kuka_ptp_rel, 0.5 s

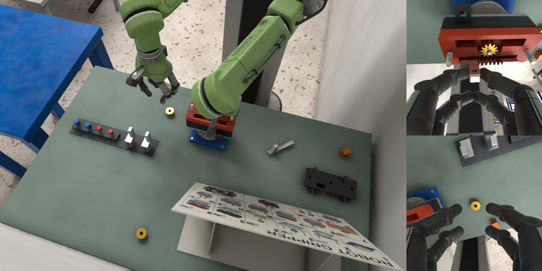R joints 0 -28 77 57 131 134 -125, 459 -197 950, 0 1 -100, -26 -97 -1, 32, tips 18 -24 146, 18 24 147, -18 24 147, -18 -24 147. L joints -22 21 58 6 133 151 -130, 442 -13 955, -54 -5 -84, -1 -100 6, 9, tips 18 13 147, 18 -13 146, -18 -6 144, -18 6 144. Torso joints 798. Base. Camera 899 77 1603, -46 -15 -88, -30 95 -1

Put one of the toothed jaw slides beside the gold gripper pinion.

R: PTP_REL {A1 -0.01, A2 -0.14, A3 0.07, A4 0.11, A5 -0.02, A6 0.03, A7 -0.01}
R: GRIP(31.6)
L: PTP_REL {A1 -0.36, A2 -4.67, A3 2.25, A4 4.45, A5 0.92, A6 -2.07, A7 1.94}
L: GRIP(0.0)
